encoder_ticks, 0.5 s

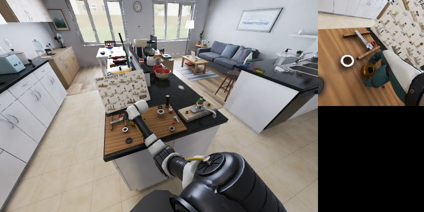R joints 29 9 86 12 -78 -5, 588 -282 33, 0 0 -100, 100 9 0, 58, tips 15 11 124, 24 83 125, 6 84 125, -10 41 66, -22 39 59. Torso joints 419. Base. Head -42 38. Camera 59 -61 624, 58 -52 -63, -67 -74 0
2382,2150,3028,2183,1155,1987,58,15,11,124,24,83,125,6,84,125,-10,41,66,-22,39,59,419,0,0,2048,1570,2485

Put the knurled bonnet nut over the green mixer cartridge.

2382,2150,3028,2183,1155,1987,42,15,17,124,24,74,125,6,74,125,-10,41,66,-21,39,60,419,0,0,2048,1570,2485
